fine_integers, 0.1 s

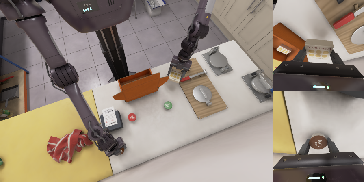R 610 -166 17, 30 8 -95, -26 97 0, 54. L 311 323 129, 30 -30 -91, 69 72 -1, 74. Base. Camera 588 -7 847, -35 8 -93, 34 94 -5
61046,-16586,1731,-3711,28027,563,5413,31084,32315,12947,10190,25337,-2340,7384,0,0,0

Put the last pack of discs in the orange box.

61069,-16595,1720,-3711,28026,576,4851,27503,28975,11958,8510,25842,-1824,6905,11,0,0
